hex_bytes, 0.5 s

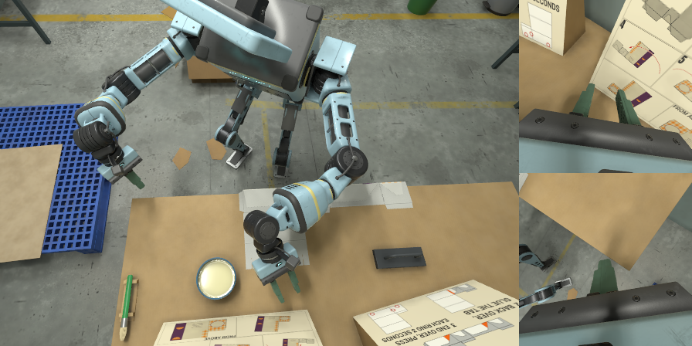R -355 838 351, 33 90 -28, -65 0 -76, 0. L 108 795 30, 37 63 -68, -87 -1 -49, 39. Base. Camera 1679, 4 90 43, 100 -4 0

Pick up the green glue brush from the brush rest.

800800800800800800FFF800800800800800800A5A9E645B47D
